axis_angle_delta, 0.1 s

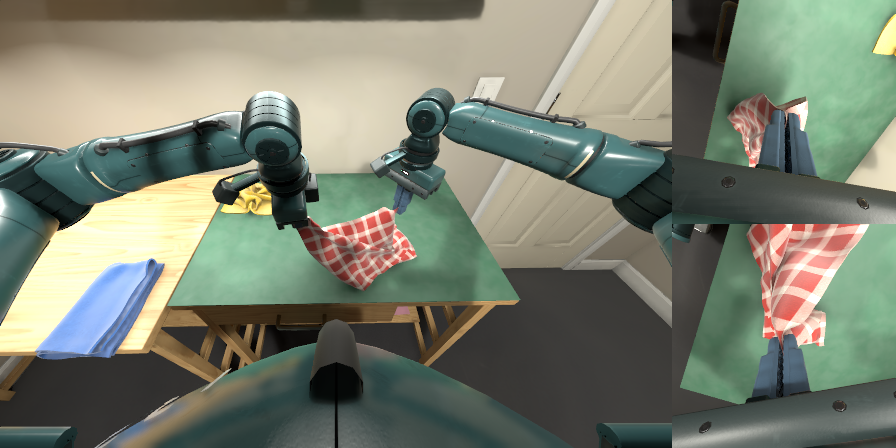R 505 -145 990, 6 2 -100, 75 66 6, 2. L 426 76 1024, 29 2 -96, 94 16 29, 3. Base. Head 0 45. Camera 111 0 1330, 71 0 -71, 0 -100 0

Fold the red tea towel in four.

right position: -0.7 -0.6 1.7; rotation: 0.24 -0.59 -0.77 8.4; gripper: 0.1
left position: 0.4 0.0 1.0; rotation: 0.16 -0.94 -0.31 3.2; gripper: 0.0
base: 0.0 0.0 0.0
head: 0.1 0.0
